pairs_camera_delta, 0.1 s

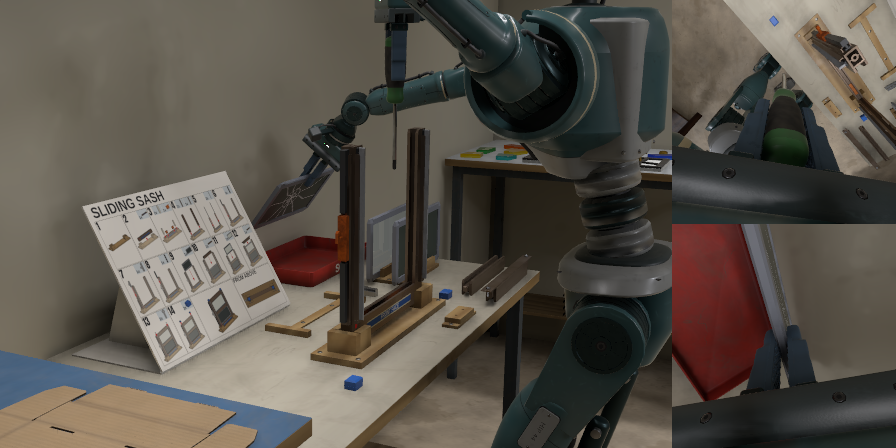R -67 -104 2117, -54 72 44, -71 -67 21, 9. L 90 -231 1400, 0 98 21, -15 -21 97, 29. Base. Camera 558, 0 -98 -21

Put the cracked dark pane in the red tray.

R: position x=+0 y=+36 z=+7 rotation rx=+0.1 ry=-0.1 rz=+0.1 grip=-9 | L: position x=+0 y=+0 z=+0 grip=-29
